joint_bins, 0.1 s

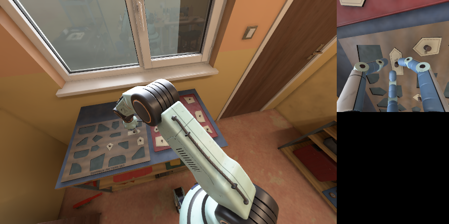R joints -35 51 81 -14 38 -96, 494 339 51, 12 -2 -99, -78 61 -11, 28, tips 0 -21 147, 19 11 147, -19 11 146. Torso joints 289. Base. Head -13 52. Camera 45 194 754, 61 -14 -78, -22 -98 0

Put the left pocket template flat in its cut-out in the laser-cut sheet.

134 125 132 126 126 136 48 128 128 128 128 128 128 128 128 128 128 128 128 128 128 128
